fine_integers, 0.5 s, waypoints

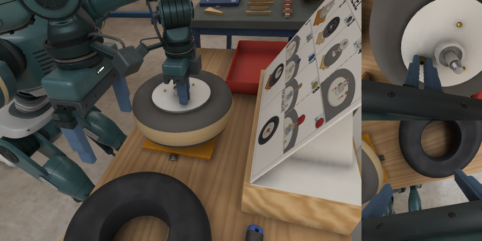R 457 -297 266, 1 -1 -100, 0 -100 1, 110. L 501 -53 156, 0 0 -100, 0 100 0, 9. Base. Camera 685 -541 529, -29 70 -65, 95 30 -10
45700,-29705,26622,31356,20,110,11000,50135,-5267,15591,61,31415,-17,921,0,0,0

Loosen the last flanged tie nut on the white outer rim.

45702,-29701,26625,31355,22,111,11000,50131,-5254,15603,-8544,30235,-18,18,-20,9,0
